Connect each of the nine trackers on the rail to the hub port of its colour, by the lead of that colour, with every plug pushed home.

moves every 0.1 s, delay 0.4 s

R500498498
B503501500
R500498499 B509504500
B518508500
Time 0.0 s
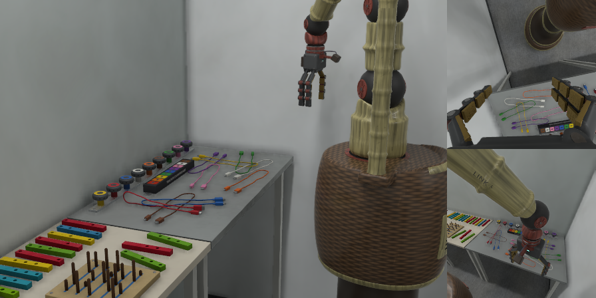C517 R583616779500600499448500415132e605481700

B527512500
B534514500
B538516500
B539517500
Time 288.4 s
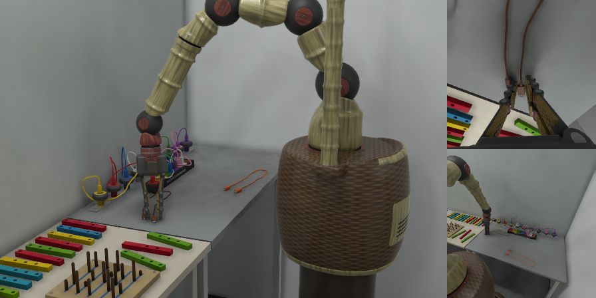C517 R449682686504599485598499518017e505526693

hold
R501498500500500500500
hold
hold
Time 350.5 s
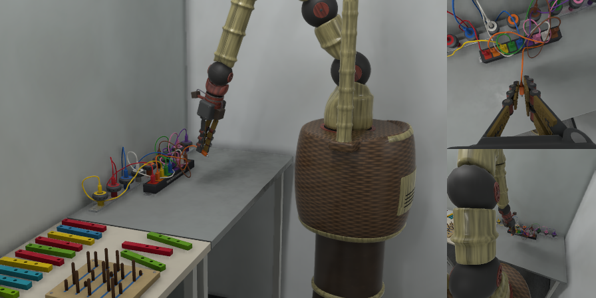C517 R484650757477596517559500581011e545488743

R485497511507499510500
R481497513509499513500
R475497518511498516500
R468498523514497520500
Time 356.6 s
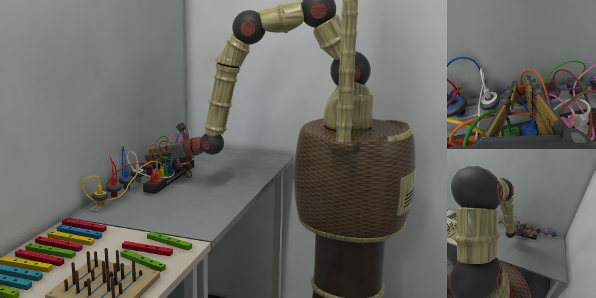C517 R437667786418532548550499587020e526545750

R530464489500508501500
R512469510500516501500
R495480532500523501500
R485495542500526501500
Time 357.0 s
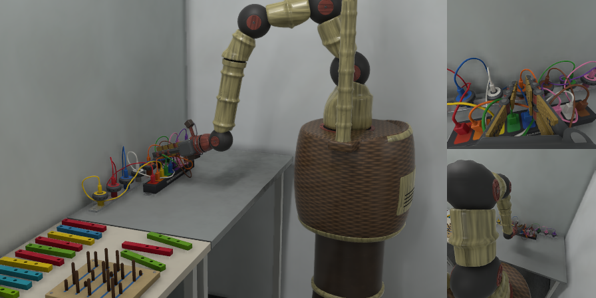C517 R447662781418532547550499587020e532539746

R484508541500525500500
R488521532500519500500
R491529522500512501500
R495526514
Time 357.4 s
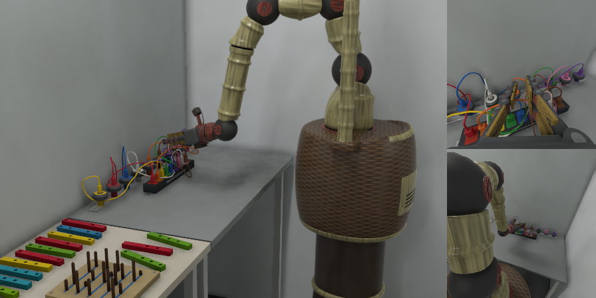C517 R453651784429531563566500575020e535530740

R497518509
R498509505
hold
hold
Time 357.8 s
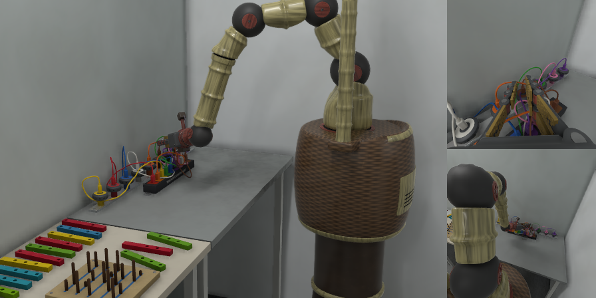C517 R447659797448531580584500554020e525541741

R501499500
hold
hold
R504496495
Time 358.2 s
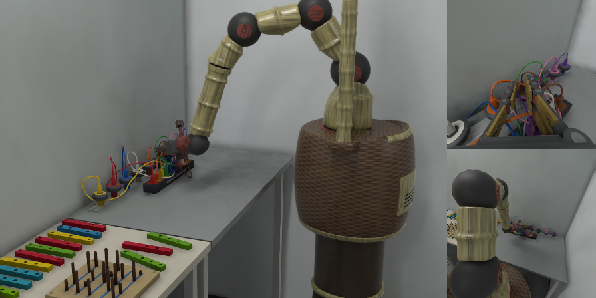C517 R445665799449530581585500553020e522547743

R509493488
R513490481
R516488478500501500500
R515486478
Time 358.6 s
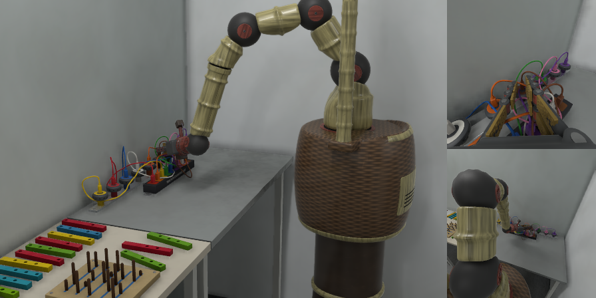C517 R445665799449531581585500553020e522547743

R514483480
R511479485
R506474492
R500472503
